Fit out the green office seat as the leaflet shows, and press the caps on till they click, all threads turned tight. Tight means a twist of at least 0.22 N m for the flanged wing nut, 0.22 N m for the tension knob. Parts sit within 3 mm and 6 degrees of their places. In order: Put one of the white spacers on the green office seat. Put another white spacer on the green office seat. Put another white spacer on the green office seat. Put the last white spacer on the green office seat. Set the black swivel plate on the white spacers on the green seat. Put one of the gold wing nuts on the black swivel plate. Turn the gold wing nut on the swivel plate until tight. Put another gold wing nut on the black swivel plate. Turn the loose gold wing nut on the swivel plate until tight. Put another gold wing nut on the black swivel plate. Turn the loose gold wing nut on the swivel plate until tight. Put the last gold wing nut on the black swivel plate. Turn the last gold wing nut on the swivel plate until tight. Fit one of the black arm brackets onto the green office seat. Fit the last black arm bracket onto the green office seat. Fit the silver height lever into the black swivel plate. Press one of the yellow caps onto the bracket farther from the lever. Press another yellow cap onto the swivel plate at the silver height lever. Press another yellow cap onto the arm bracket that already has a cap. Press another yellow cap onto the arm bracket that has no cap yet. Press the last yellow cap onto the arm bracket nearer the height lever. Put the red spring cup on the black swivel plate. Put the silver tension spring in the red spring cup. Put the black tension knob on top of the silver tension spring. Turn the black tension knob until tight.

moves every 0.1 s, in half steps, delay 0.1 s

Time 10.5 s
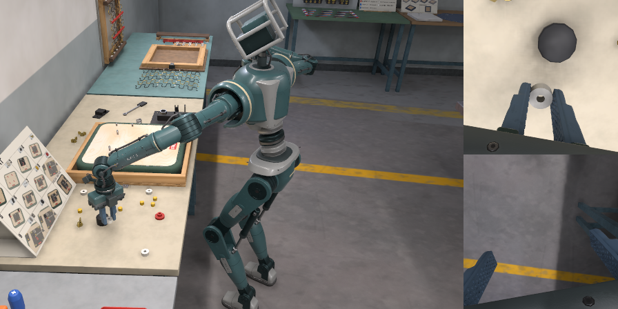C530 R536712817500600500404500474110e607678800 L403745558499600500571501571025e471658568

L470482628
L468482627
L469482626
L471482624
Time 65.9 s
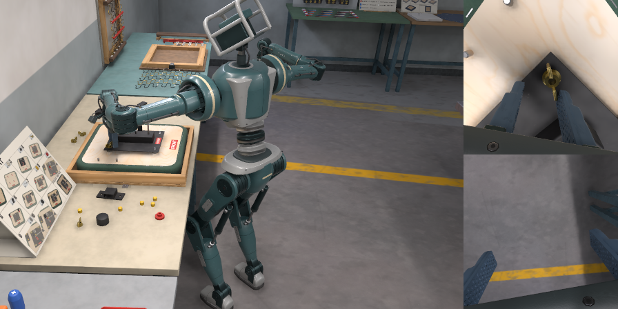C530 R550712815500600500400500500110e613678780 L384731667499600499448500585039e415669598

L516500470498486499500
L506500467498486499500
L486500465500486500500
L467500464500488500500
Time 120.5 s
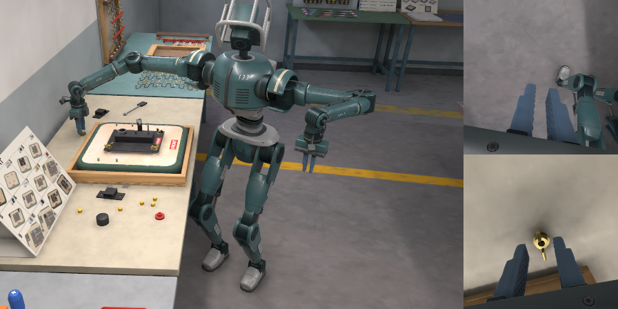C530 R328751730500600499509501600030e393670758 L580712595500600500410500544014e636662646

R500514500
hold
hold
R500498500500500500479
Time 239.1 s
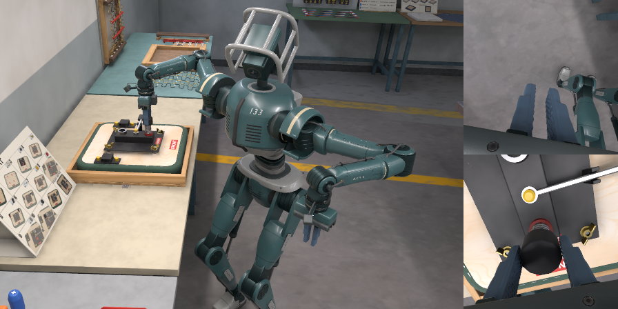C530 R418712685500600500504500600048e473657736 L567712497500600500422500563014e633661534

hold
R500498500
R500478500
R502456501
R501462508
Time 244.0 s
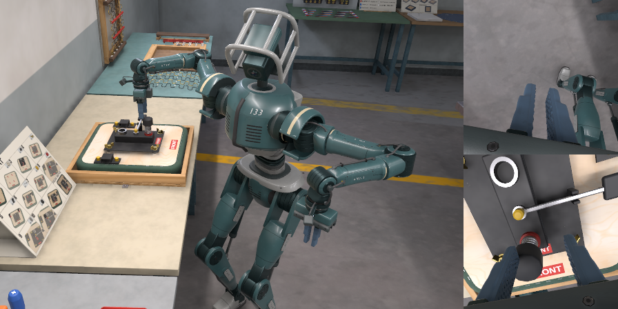C530 R412707693500600498504502600053e474657737 L567712497500600500422500563014e633661534

R567508516
R564510486
R546508464e510500500
R517510448e472502497
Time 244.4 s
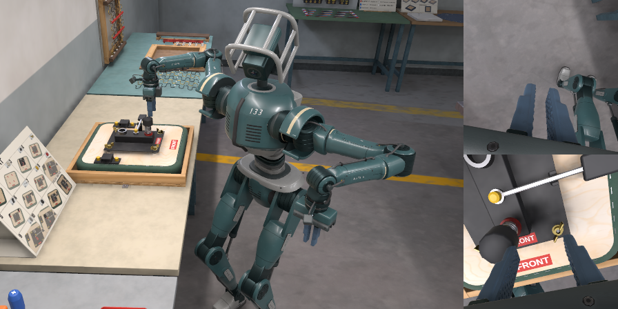C530 R422707697499600499505501600052e486656738 L567712497500600500422500563014e633661534

R488510447e443504494
R457510467
R437510489
R444510517
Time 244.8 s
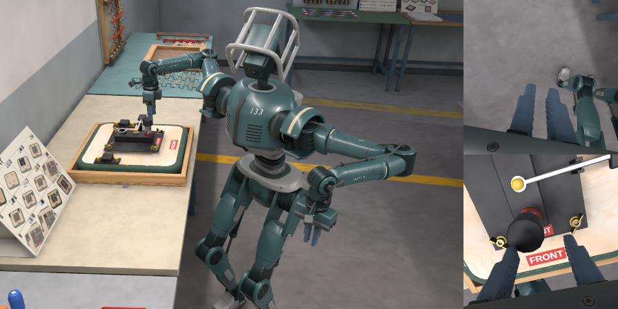C530 R421707688500600499504501600053e478656737 L568712497500600500422500563014e633661534

R461510538
R490508552
R517508556
R546508542e556502508
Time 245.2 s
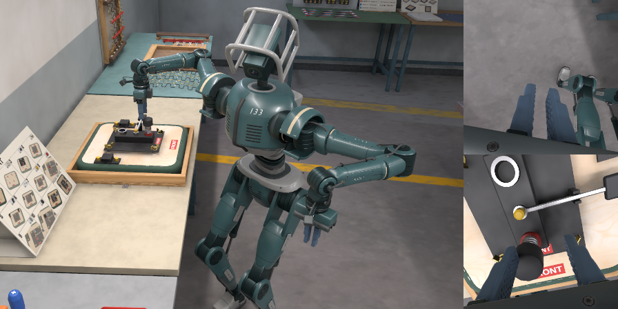C530 R413707693500600498504502600054e477656737 L567712496500600500422500563014e633661534

R567508520
R567510492
R552508466
R524508449
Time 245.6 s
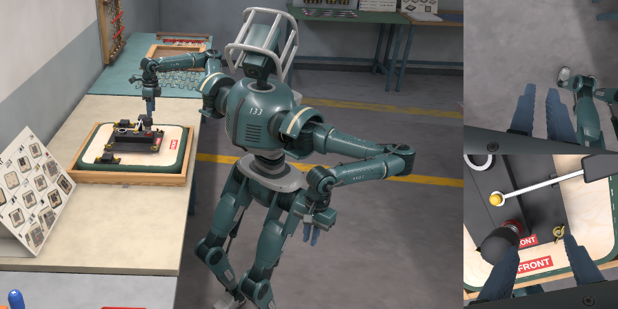C530 R421707697498600498506502600052e486656738 L567712497500600500422500563014e633661534

R497508446
R487510459
R490510480
hold
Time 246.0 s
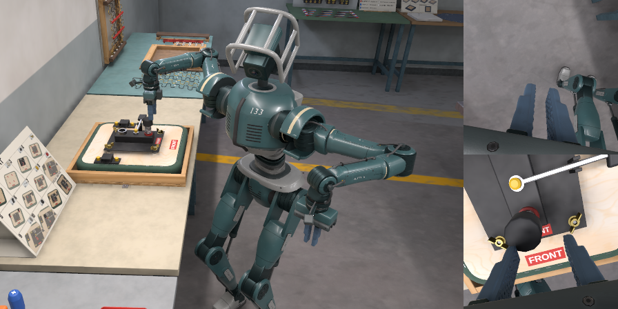C530 R423707688500600499504501600053e480655737 L568712497500600500422500563014e633661534

R500506500501500498500
hold
R497498500501494498500
R494492498501488498500
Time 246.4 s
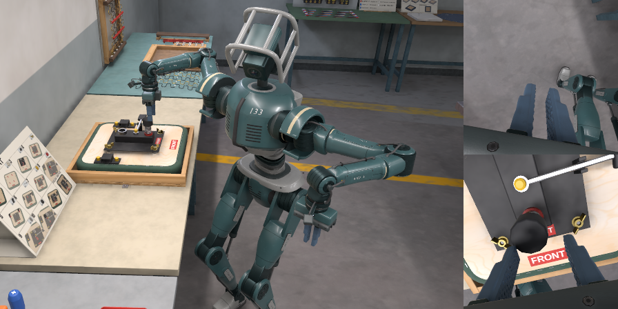C530 R422708687501600499504501600053e478655737 L567712497500600500422500563014e633661534

R486490492502486501500e478510497
R479496485502486501500e469508495
R482506487500490500500
R492516494
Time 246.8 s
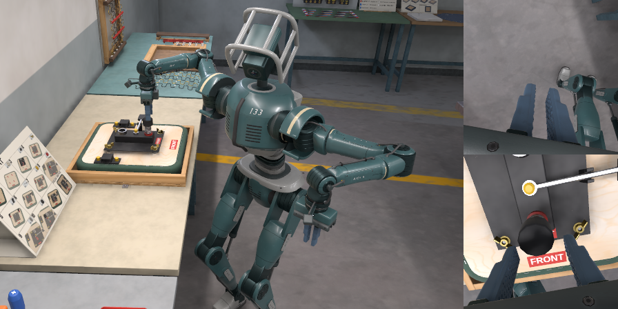C530 R419706685501600500494500600053e474656737 L567712497500600500422500563014e633662534

R500522500
R500526500
R500518500
hold
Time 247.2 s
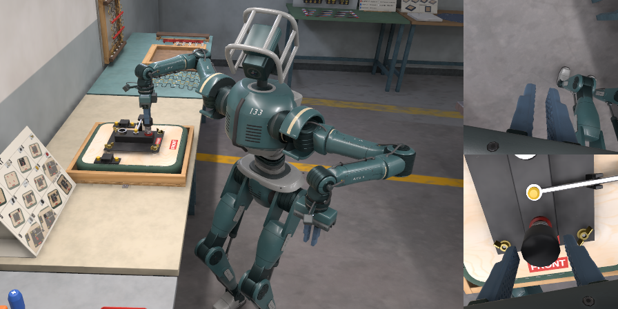C530 R418711685501600500493500600053e473656736 L567712497500600500422500563014e633662534

hold
R500500500500500500477
hold
hold
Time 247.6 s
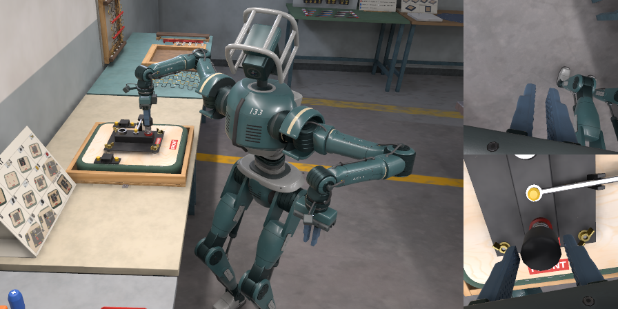C530 R418712685501600500493500600044e473656736 L567712497500600500422500563014e633662534

R500500500
hold
R500500500500510500500
R500500500500522500500
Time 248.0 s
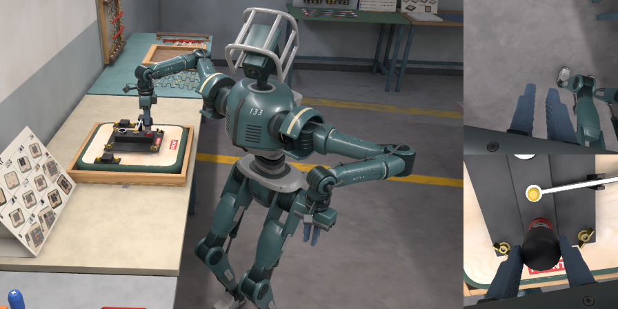C530 R418712685501600500493500600042e473656736 L567712497500600500422500563014e633662534

R500500500500520500500
hold
hold
R500500500500504500510
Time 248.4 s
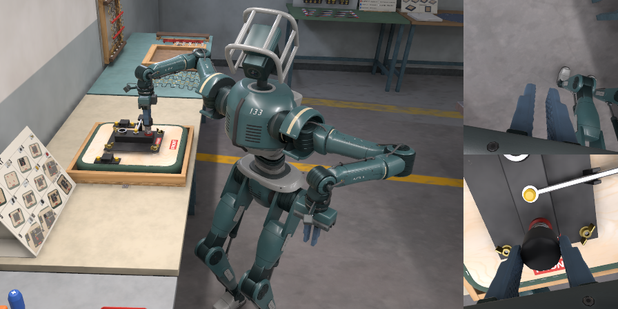C530 R418712685501600500502500600042e473656736 L567712497500600500422500563014e633662534

hold
hold
hold
hold
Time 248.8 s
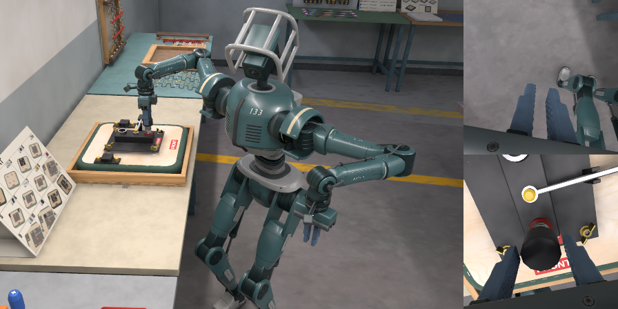C530 R418712685501600500503500600052e473655736 L567712497500600500422500563014e633662534

R500478500
R502452501500500500528e502502501
R515444520e527502507
R532450545e558500512
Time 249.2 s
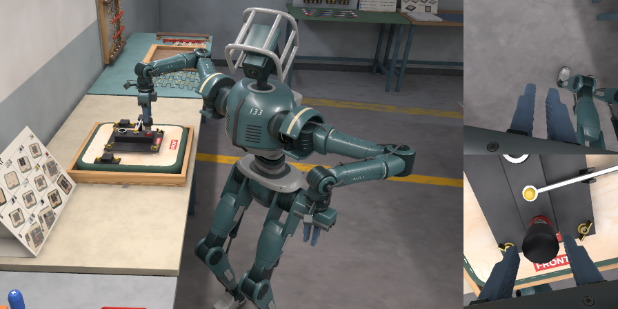C530 R418707685501600500504500600056e473656736 L567712497500600500422500563014e633662534

R548448564e578502511
R554442568e581502506
R545440557
R531442542
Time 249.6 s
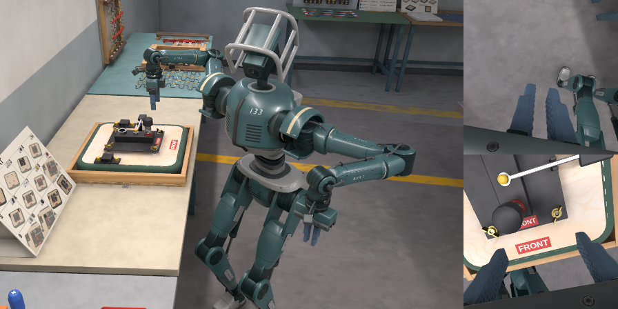C530 R427695697501600500504500600080e488656738 L567712497500600500422500563014e633661534

R515462523
R506486509
hold
hold
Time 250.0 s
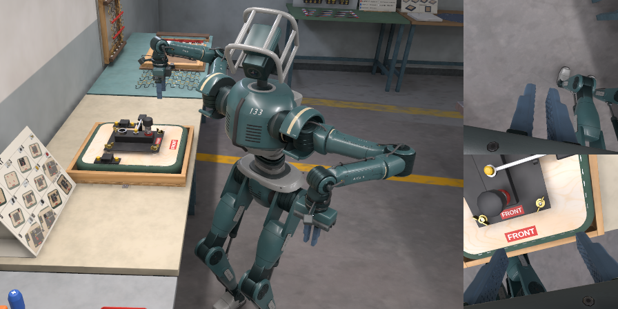C530 R432687703501600500503500600080e494655738 L567712497500600500422500563014e633661534

hold
hold
hold
hold
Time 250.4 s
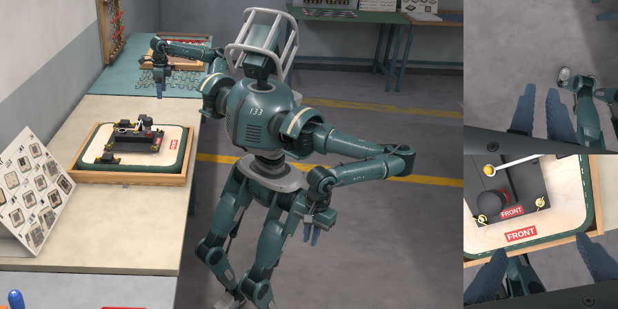C530 R432687703501600500503500600080e494655738 L567712497500600500422500563014e633661534

hold
hold
hold
hold
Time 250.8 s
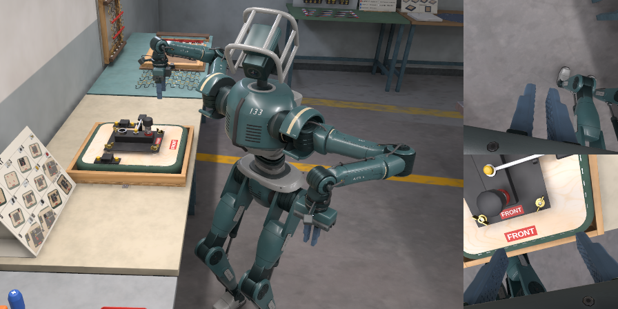C530 R432687703501600500503500600080e494655738 L567712497500600500422500563014e633661534

done
